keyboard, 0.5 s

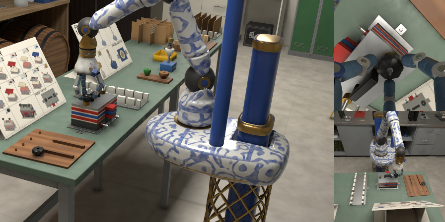R -243 646 1681, 0 100 1, -99 0 10, 40, tips 0 -28 146, 24 14 146, -25 14 146. Base. Camera 1635, 3 38 93, 100 -8 0

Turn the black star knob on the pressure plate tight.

> f4 e12 x8 thumb 0 9 0 index -2 1 0 middle 0 -1 0
